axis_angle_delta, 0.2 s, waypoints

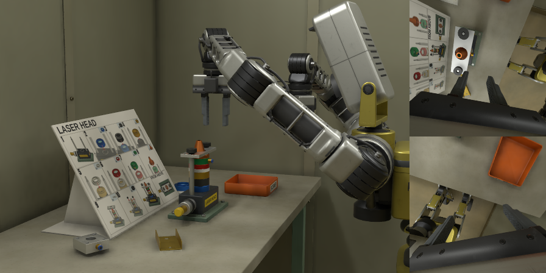R 260 -200 193, 0 0 -100, 52 -86 0, 110. L 435 39 257, 0 0 -100, -100 1 0, 42. Base. Camera -50 1498 441, 33 -93 -14, -94 -33 0

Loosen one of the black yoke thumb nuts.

right position: 0.0 0.0 0.0
left position: 1.4 0.5 -0.6; rotation: 0.00 0.00 -1.00 26.5
base: 0.0 0.0 0.0
